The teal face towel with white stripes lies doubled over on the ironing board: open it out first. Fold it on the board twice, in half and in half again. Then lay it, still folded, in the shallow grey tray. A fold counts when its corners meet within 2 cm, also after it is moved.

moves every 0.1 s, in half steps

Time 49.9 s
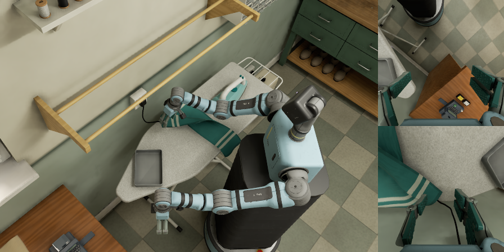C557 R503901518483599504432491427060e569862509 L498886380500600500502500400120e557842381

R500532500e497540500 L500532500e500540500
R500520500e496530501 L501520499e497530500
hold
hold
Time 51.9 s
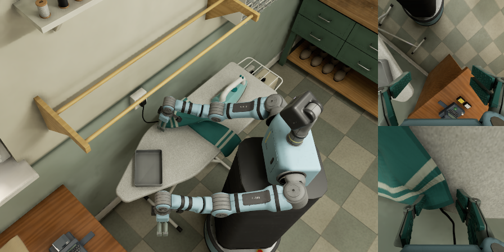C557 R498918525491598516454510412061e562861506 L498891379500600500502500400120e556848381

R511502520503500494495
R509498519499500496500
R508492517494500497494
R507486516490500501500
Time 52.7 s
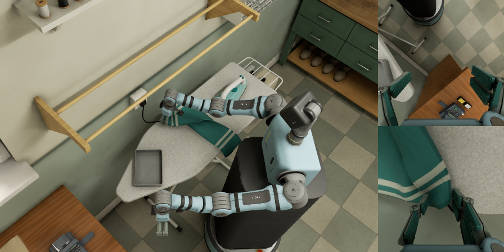C557 R501915531493599509454505412051e563860511 L498891380500600500502500400120e556848381

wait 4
R500500500
hold
hold
hold
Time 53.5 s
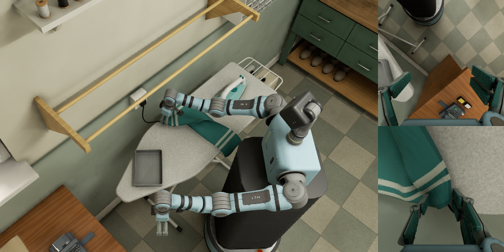C557 R501915531493599509454505412051e563859511 L498891380500600500502500400120e556848381

R501494504486500505496
R504488510471500511490
R505484514463500516500
R507486513466500516500
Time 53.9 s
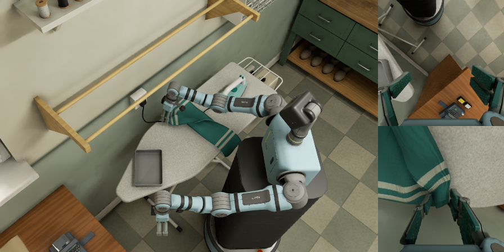C557 R501913533485598491454485413041e566859518 L498891380500600500502500400120e556848381

R505490509477500511500
hold
R500498500
hold
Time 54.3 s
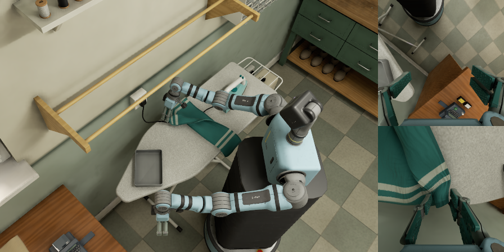C557 R502912534482597484455477414041e569859522 L498891380500600500502500400120e556848381

hold
hold
R500500497499500501490
R499500493497500503490
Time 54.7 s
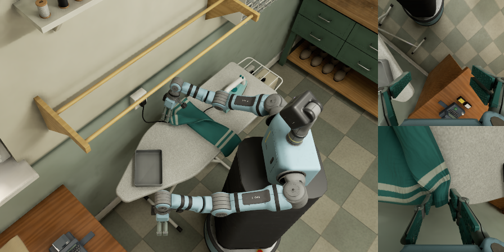C557 R502912533482597483455477414033e569860522 L498891380500600500502500400120e556848381

R496502490501500501490
R493504490504500499490
R495506489507500496490
R495506489507500496490
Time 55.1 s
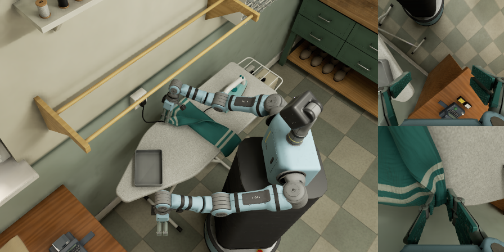C557 R501913531482597486454479413025e568860520 L498891380500600500502500400120e556848381

R497506494506500497490
R500500500503500500490
R504484507500500500490
R510468516500500500490
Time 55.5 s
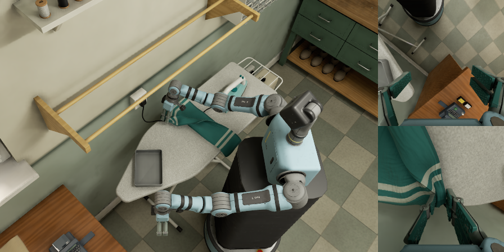C557 R501911531483598488454482413020e567860519 L498891380500600500502500400120e556848381

R511458520
R512458519500500500494
R507472510499500499494
hold
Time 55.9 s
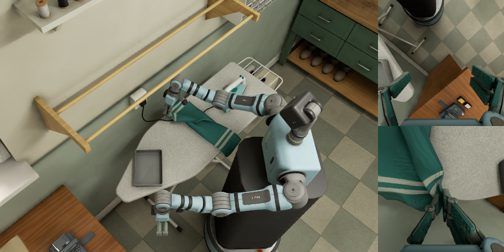C557 R502905535483598488454482413006e568859523 L498891380500600500502500400120e556848381

hold
R500500500
hold
hold
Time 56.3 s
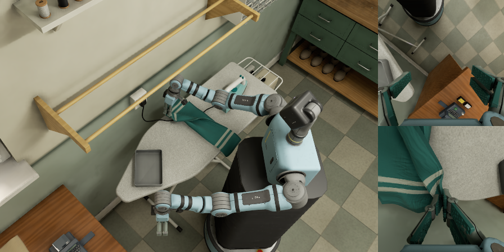C557 R502905535484598488454482413006e568858523 L498891380500600500502500400120e556848381

hold
hold
hold
hold
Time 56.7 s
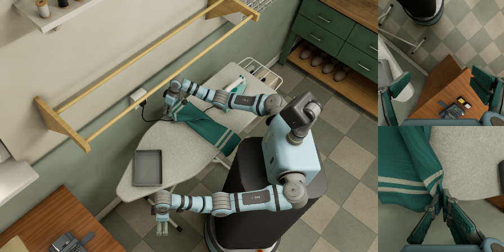C557 R503905535484598488454482413006e568858523 L498891380500600500502500400120e556848381

hold
hold
hold
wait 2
R515490522501514504500
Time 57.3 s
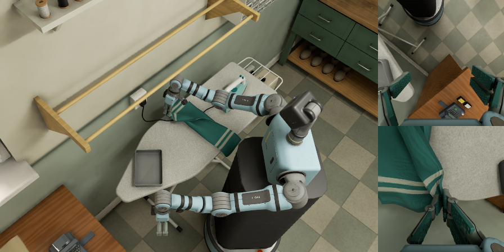C557 R503904535484598488454481413006e568858523 L498891380500600500502500400120e556848381

R533480543501526507500
R541480555501532507500
R542484556500530506500
R538492558501522504500
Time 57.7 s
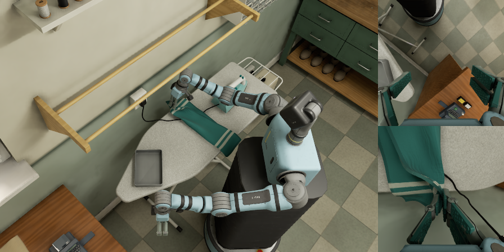C557 R511901546476597494437480425006e578862532 L498891380500600500502500400120e556847381

R534500559500512503500
R531508562
R530512563
R530516563
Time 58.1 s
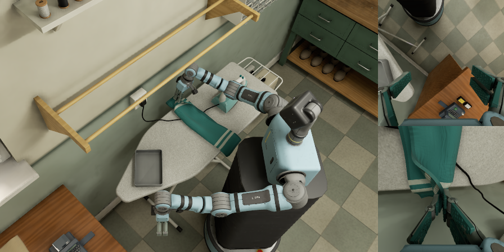C557 R516902557475597494435479427006e585860540 L498891380500600500502500400120e556848381

R525514559
R517508539
hold
hold
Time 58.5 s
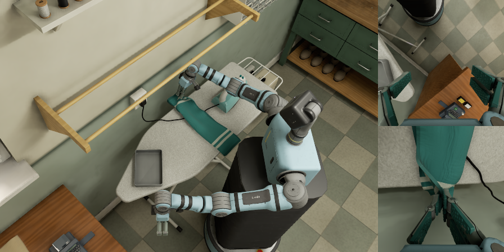C557 R520904565475597494435479427006e588858543 L498891380500600500502500400120e556848381

R500500497501502499500
hold
hold
hold
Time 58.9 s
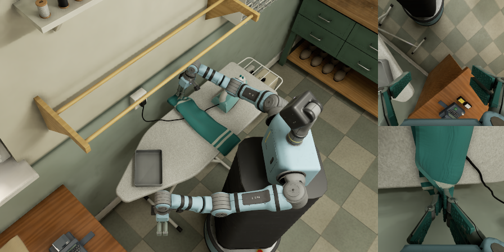C557 R520904565476597494434479427006e588858543 L498891380500600500502500400120e556848381

hold
hold
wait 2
R493514513506500506500
R484530524510500510500
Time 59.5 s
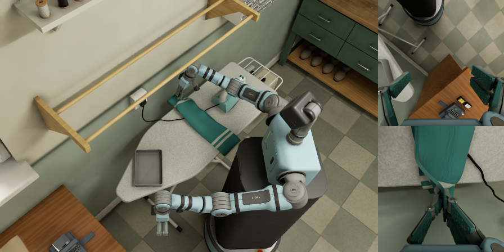C557 R519905566474597496435479427006e588859543 L498891380500600500502500400120e556848381

R482536528510500510500
R482534528510500510500
R482534525
R484534521
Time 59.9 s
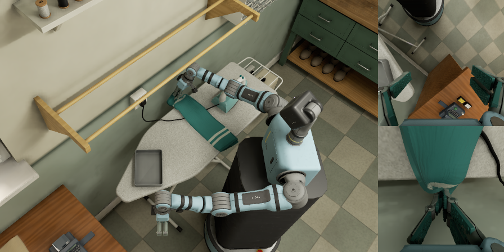C557 R515914572469595500436479426006e586859541 L498891380500600500502500400120e556848381

R484532518
R487532518503500500514
R498520518
R509506519503500500531
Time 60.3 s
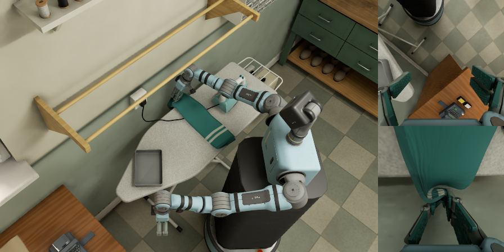C557 R514919575469595500437480425020e579855538 L498891380500600500502500400120e556848381

R516500520
R518498522501502501528
R519498520
R518496516500500500517
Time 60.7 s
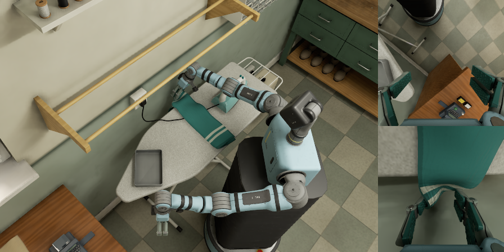C557 R518919579468595501436480426062e582855540 L498891380500600500502500400120e556848381

R515478505
R516456493500500500505
R515446481
R516446471499500496500
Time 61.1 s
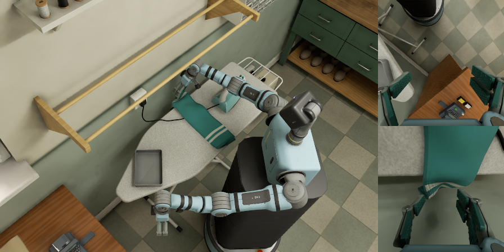C557 R521910577468595502436480426070e589858544 L498891380500600500502500400120e556847381

R515450461498500480500
R512454455497502465505
R510456446497504456500
R508460445497504456500
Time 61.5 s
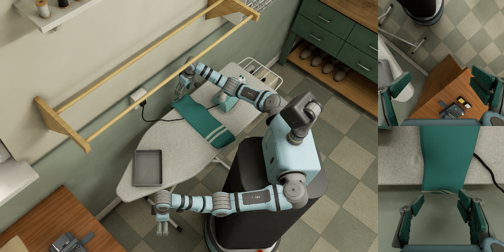C557 R523901568491600501432495427075e583856541 L498891380500600500502500400120e556848381

R507472461496502470500
hold
hold
hold
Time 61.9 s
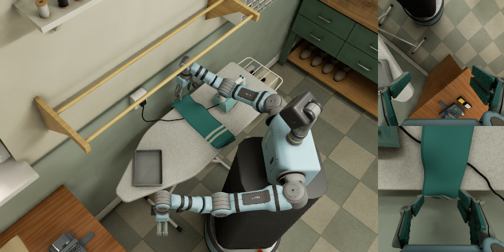C557 R524898565500600500431500427075e576853537 L498891380500600500502500400120e556848381

hold
hold
hold
hold
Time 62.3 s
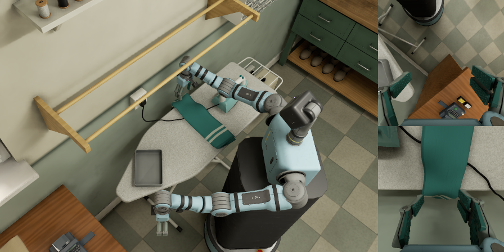C557 R524899565500600500431500427075e576853537 L498891380500600500502500400120e556848381

hold
hold
hold
hold
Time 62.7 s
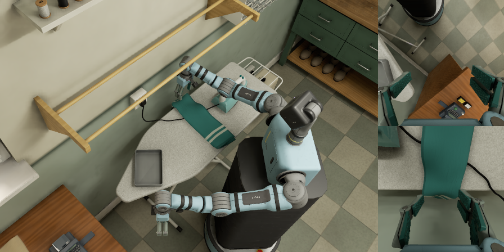C557 R524899565500600500431500427075e576853537 L498891380500600500502500400120e556848381

hold
hold
hold
hold
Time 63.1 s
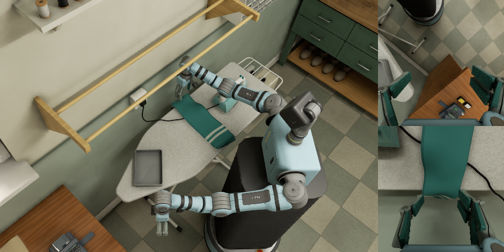C557 R524899565500600500431500427075e576853537 L498891380500600500502500400120e556848381

hold
hold
hold
hold
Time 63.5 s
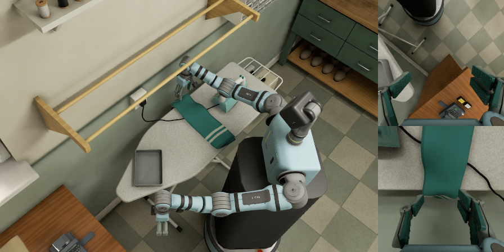C557 R524899565500600500431500427075e576853537 L498891380500600500502500400120e556848381

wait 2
R500492500e500494500 L500494500e500494500
R500478500e500480500 L500480500e500478500
R500462500e500464500 L500462500e500462500
R501452499e500456500 L501450499e500454500
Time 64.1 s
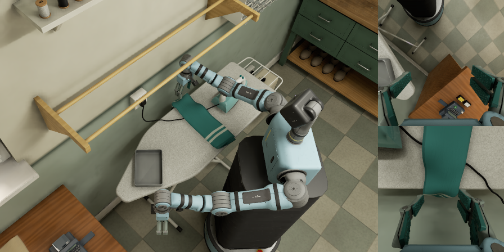C557 R524894565500600500431500427075e576849537 L498887380500600500502500400120e556844381

R501454499e500456500 L501454499e500456500
R501464499e501460499 L501464499e501460499
R500482500e501474499 L500482500e503476500
L500496500
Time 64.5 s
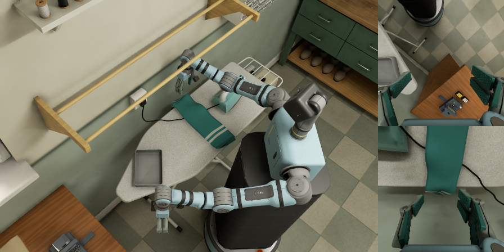C557 R524886565500600500431500427075e576841537 L498879380500600500502500400120e556835381

hold
hold
hold
R519508485504530507500
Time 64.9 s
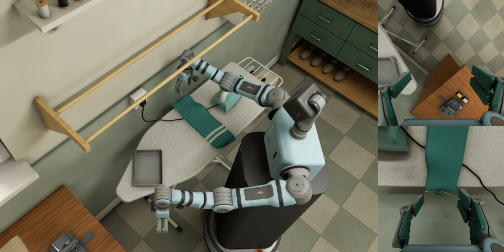C557 R524887565500600500431500427075e576841537 L498880380500600500502500400120e556836381

R539520468507558513500
R551528457504570510500
R552528456497572506503
R548528457494572503500
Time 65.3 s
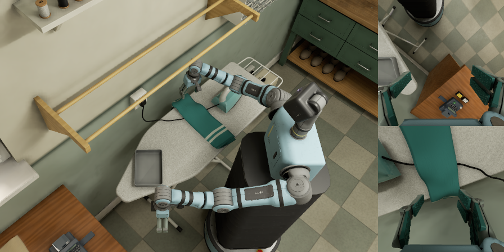C557 R531891559494600506409497458075e592851542 L498879380500600500502500400120e556836381

R546530456493572501500
R546530456489572494500
R551532455486574491500
R555538450489572491500
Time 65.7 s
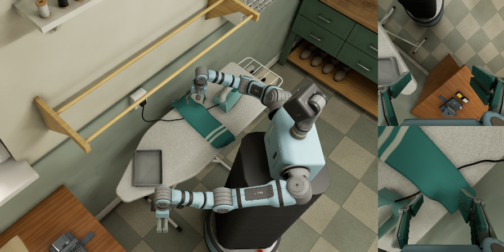C557 R540897550497600504400496509078e602855545 L498879380500600500502500400120e556836381

R562542446493570496500
R568548441496570498500
R568550441497566500500
R549554456496546498500
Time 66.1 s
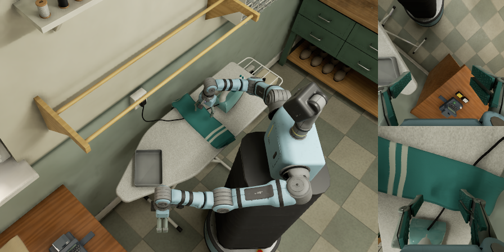C557 R553906539499600502417498555078e614858546 L498879380500600500502500400120e556836381

R530556474496526498500
R513546488
R503530497499504499500
R500518500
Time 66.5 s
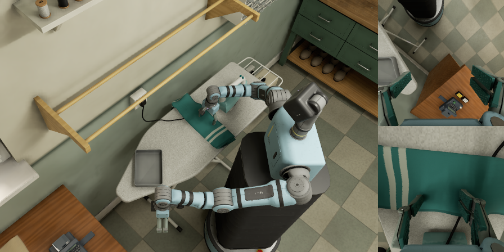C557 R559916534500600500427500569078e618862542 L498879380500600500502500400120e556836381

R501510499500500500500
R501506499
hold
hold
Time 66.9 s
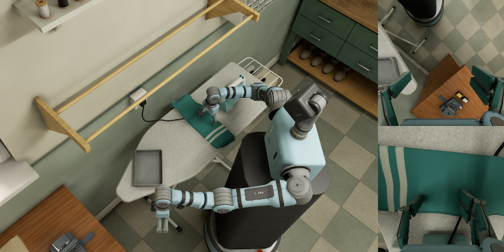C557 R558918534499600501428499569078e618863541 L498879380500600500502500400120e556836381

hold
R503506497496500498493
R504508493496498498490
R506508492496498498490
R509508492
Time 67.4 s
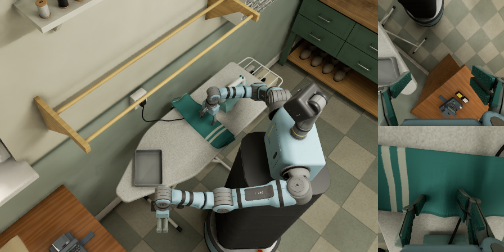C557 R559918533499600501427499569067e619863541 L498879380500600500502500400120e556836381

R507506493497500497497
R506506494497502497504
R506508494
R507510493496500498512
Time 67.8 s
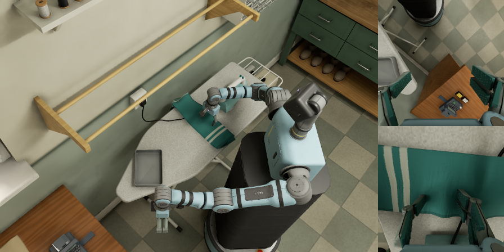C557 R560918532500600500428500569071e619863541 L498879380500600500502500400120e556836381

R506508494
R506508494
hold
hold
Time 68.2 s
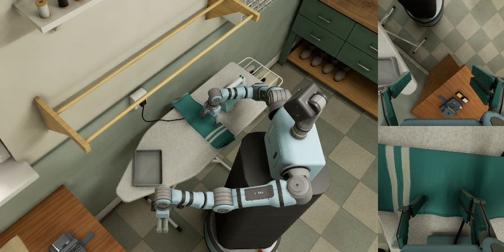C557 R560918532499600500427499569078e620863541 L498879380500600500502500400120e556836381

hold
hold
hold
hold
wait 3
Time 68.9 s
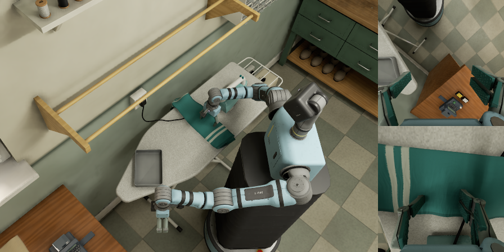C557 R560918532499600501427499569078e620863541 L498879380500600500502500400120e556836381

R517508483
R533508468496500496500
R541508461
R541506461
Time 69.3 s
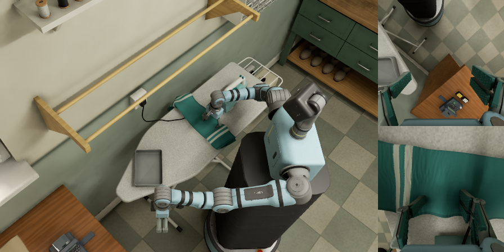C557 R565919527500600501427499569077e624864541 L498880380500600500502500400120e556836381

R541506461
R539506463
R538504464
R538504464
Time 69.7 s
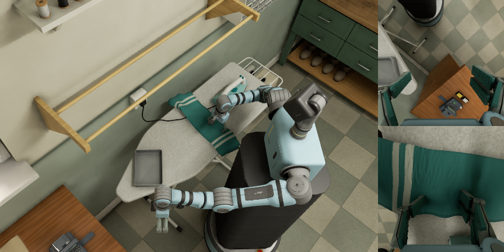C557 R572918521499600501427499569077e629865539 L498879380500600500502500400120e556836381

R539506463
R538506464
R539504463
R539504463
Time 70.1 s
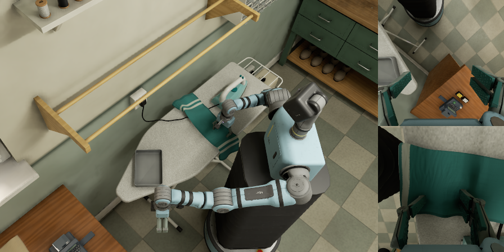C557 R579918514499600500427499569077e635868535 L498879380500600500502500400120e556836381

R538504461
R536504463
R538504464
R536504466
